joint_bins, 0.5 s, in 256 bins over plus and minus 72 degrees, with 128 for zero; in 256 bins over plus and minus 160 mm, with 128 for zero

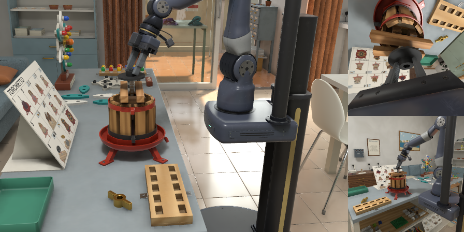R joints -17 9 102 10 42 -19, 466 148 292, 41 24 -88, -50 87 0, 37. Torso joints 517. Base. Camera 493 1378 587, -13 -93 -35, -99 13 2

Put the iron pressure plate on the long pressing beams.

128 133 134 130 117 125 64 128 128 128 128
